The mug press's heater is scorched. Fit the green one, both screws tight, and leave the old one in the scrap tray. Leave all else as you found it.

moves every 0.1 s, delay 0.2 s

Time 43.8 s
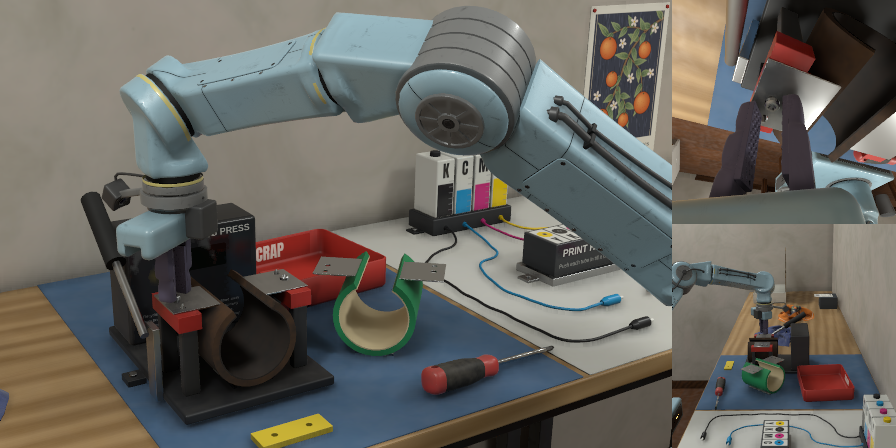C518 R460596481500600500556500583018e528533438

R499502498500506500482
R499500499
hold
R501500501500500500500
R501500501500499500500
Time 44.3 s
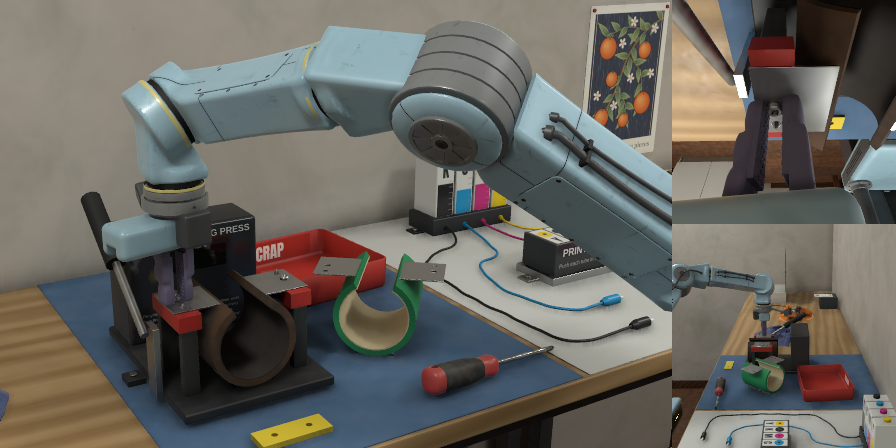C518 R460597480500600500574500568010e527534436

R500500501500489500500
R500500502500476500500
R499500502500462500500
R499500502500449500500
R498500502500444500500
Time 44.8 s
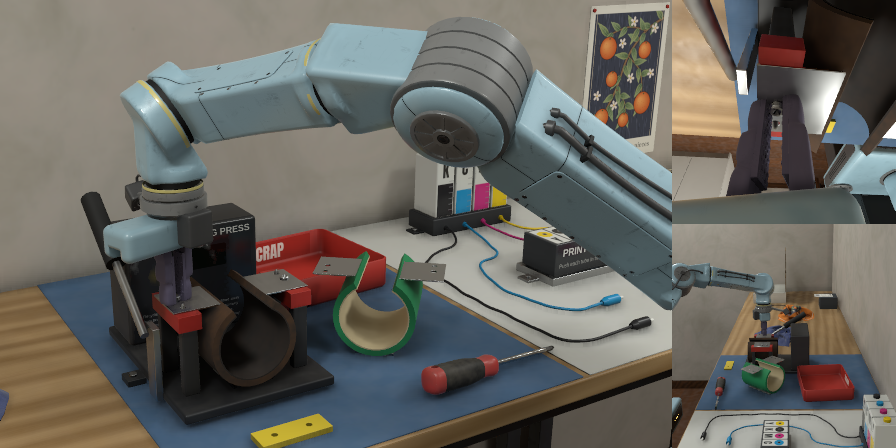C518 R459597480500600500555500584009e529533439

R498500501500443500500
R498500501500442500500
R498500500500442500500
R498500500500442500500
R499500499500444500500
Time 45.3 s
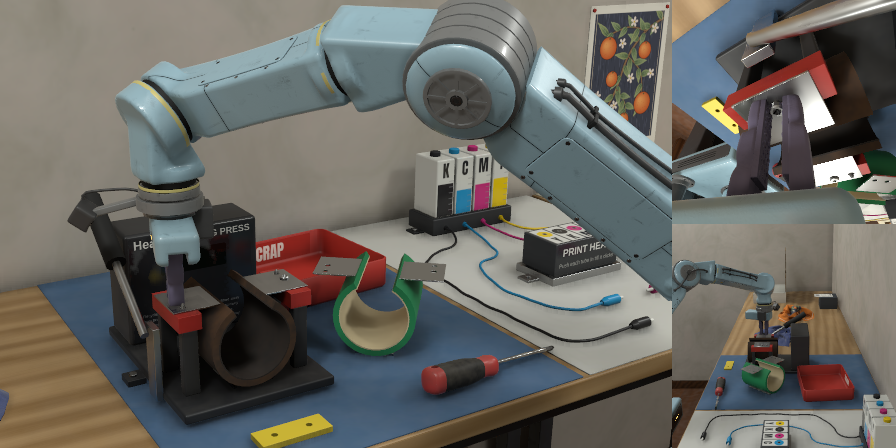C518 R458597480500600500454500589009e531529448

R499500499501443500500
R500500499501443500500
R500500498500443500500
R501500498500443500500
R501500498500443500500
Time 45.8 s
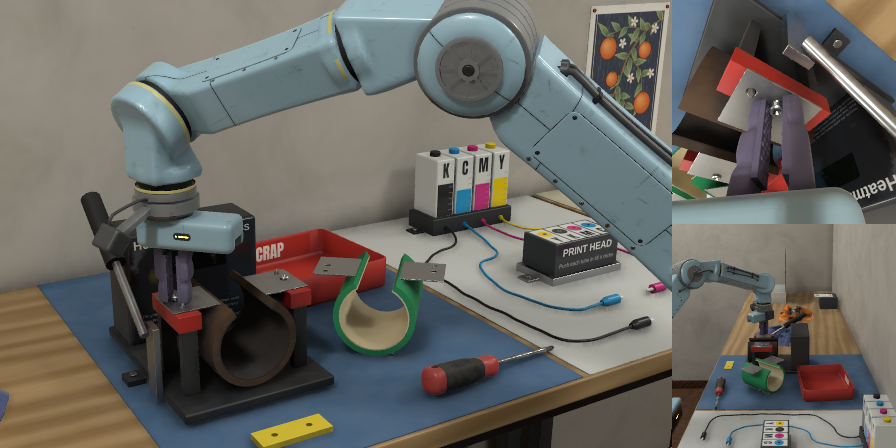C518 R458597479499600500400499501009e534527456

R502500499500444500500
R502500499500444500500
R502500499500445500500
R503500500500445500500
R503500500500447500500
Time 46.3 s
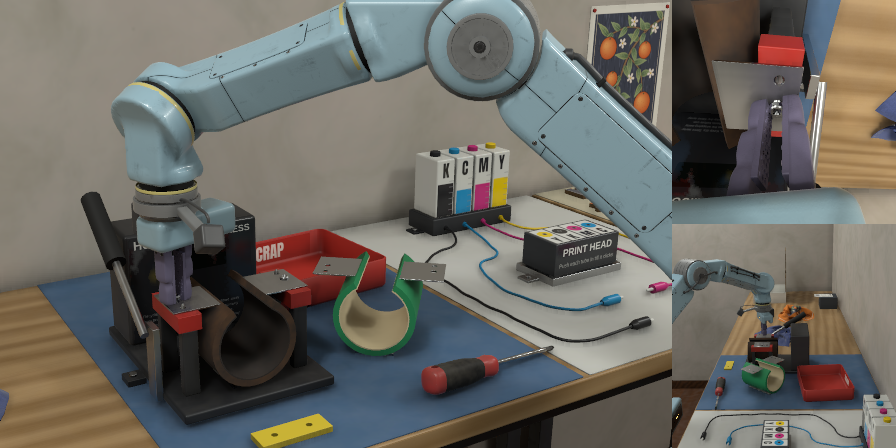C518 R458596478499600500451499413009e536525463

R503500501500445500500
R503500501500447500500
R503500502500446500500
R503500502500446500500
R502500502500446500500e503500509
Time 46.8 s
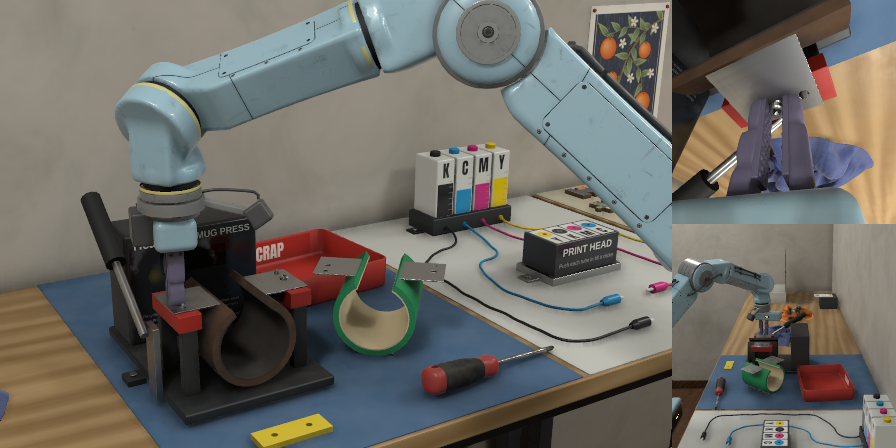C518 R459596478499600500549500413009e538525470

R502500503500448500500
R502500503500449500500
R501500503500449500500
R501500503500448500500
R500500503500449500500
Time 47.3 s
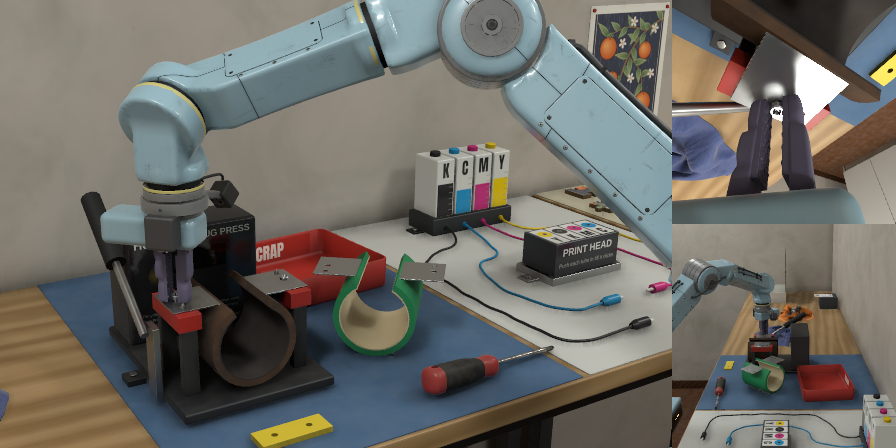C518 R460596479499600500600501496009e539526476

R500500503500449500500
R500500503500457500500
R500500502500467499500
R500500502500483499500
R501500501500494500500
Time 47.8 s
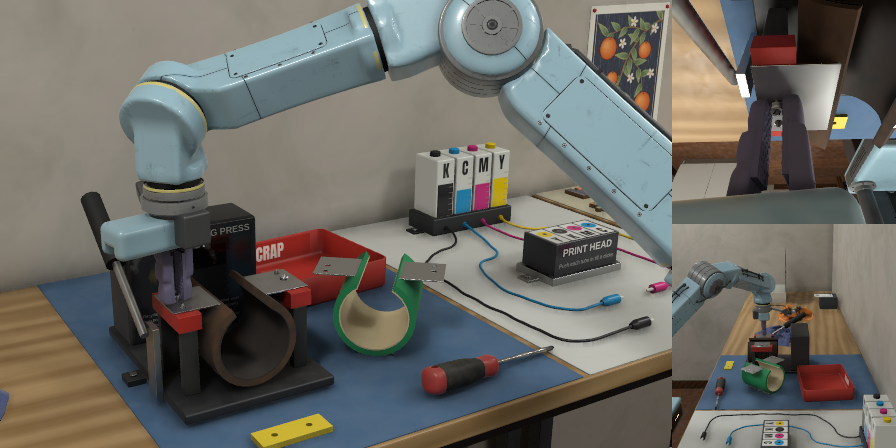C518 R460596480499600500566500575009e539529481

hold
R501500501
R501500501500501499510
R501499502500501499508
R502498502499502500500
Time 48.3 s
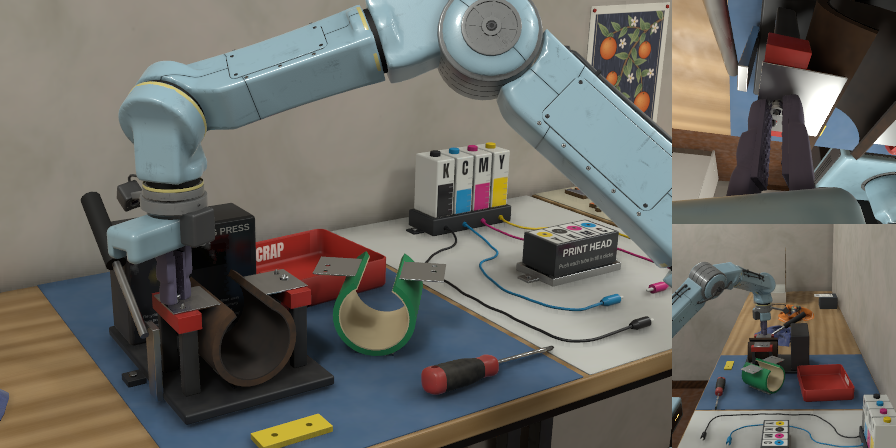C518 R459596480499600500557500582009e539529481

R502497501499512500500
R502496500500524500500
R501497497501536500500
R502498497500546500500
R501500496500551500500
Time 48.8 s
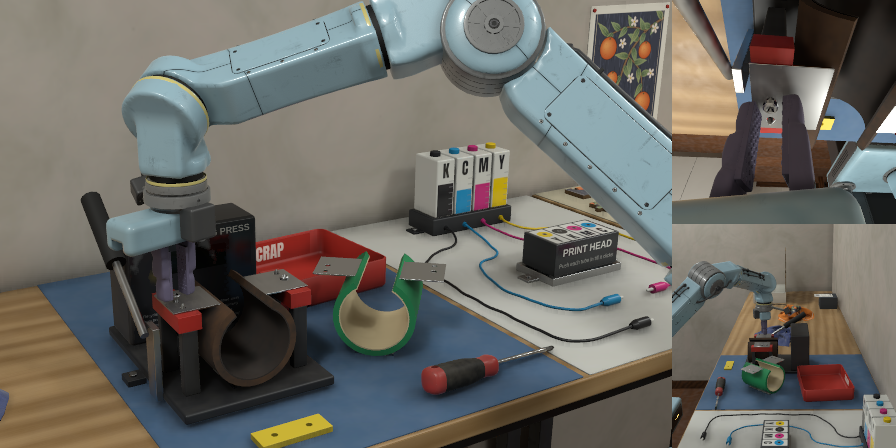C518 R460595481499600500576500565017e540527480

R501500497500552499500
R500500496500551500500
R499500497500552500500
R499500497500552500500
R498500497500551500500
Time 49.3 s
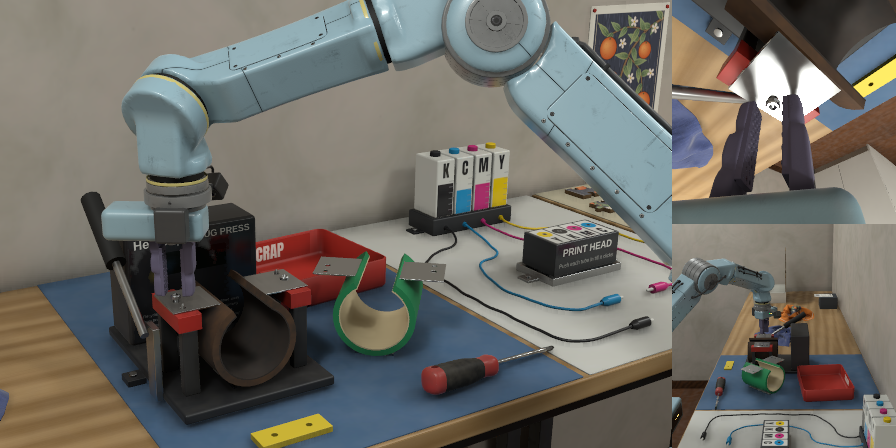C518 R461595479499600499597501474017e540525473

R498499497501552500500
R496500498501553500500
R496500499500553500500
R497500500500554500500
R497500500500553500500
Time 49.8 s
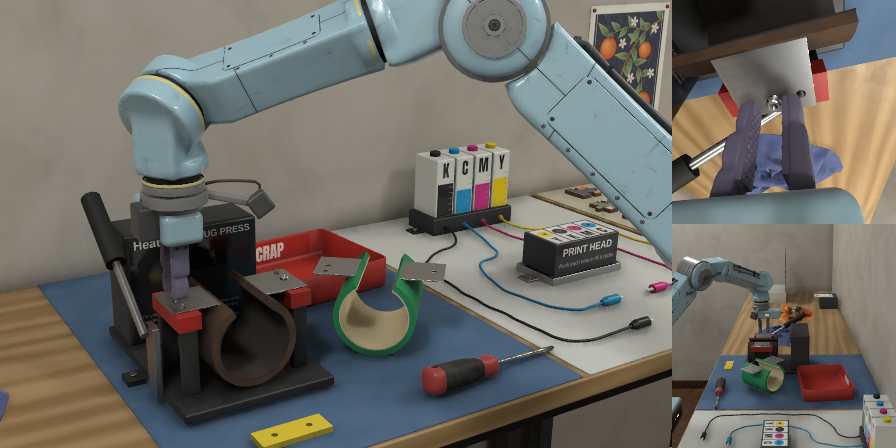C518 R459595477498600500531501405017e538524466

R496500500500553500500
R496500502500555500500
R497500502500555500500
R498501503500556500500
R498501503500556500500
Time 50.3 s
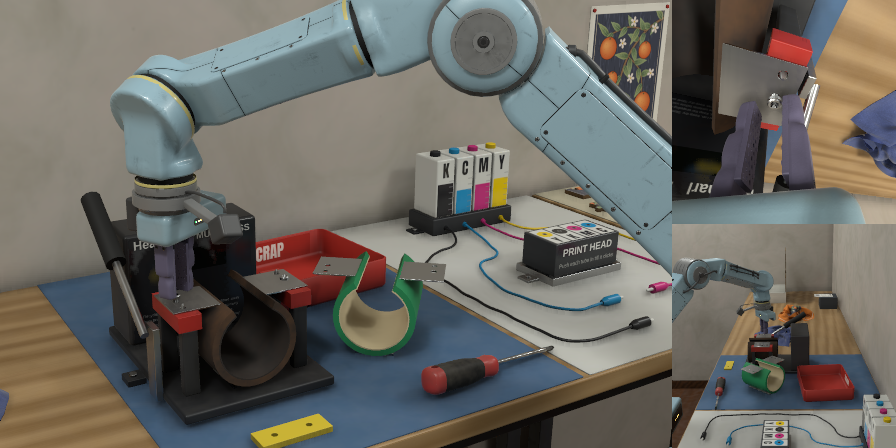C518 R458594478498600501434499425017e535525459

R499500504500557500500
R500500504500557500500
R501500504500556500500
R501500503499557500500
R502500503499557500500
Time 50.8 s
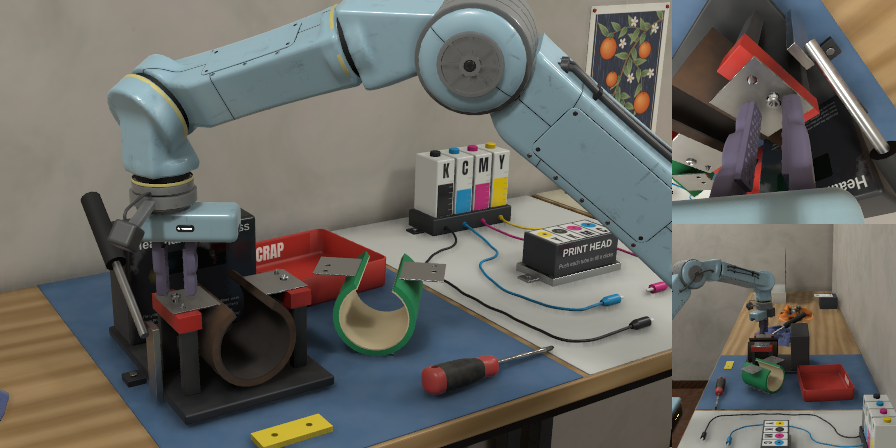C518 R457595480499600501402499522017e533527453

R503500503500557500500
R504500502500557500500
R504500501500557500500
R504501501500557500500
R504502500500557500500
